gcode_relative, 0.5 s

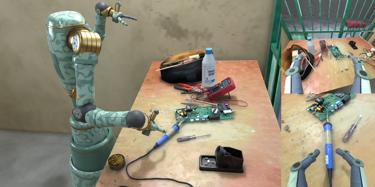R 178 -419 69, 67 18 -72, 27 -96 0, 28, tips 0 -20 97, 0 18 97. L 338 12 396, 48 -80 -37, -85 -52 2, 83, tips 0 50 96, 0 -49 97. Camera -266 -1132 734, 40 76 -50, 85 -52 -11

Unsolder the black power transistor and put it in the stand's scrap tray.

T1 G91 G1 X8.7 Y3.6 Z-28.6 A0.0 B0.0 C0.0 S38.4
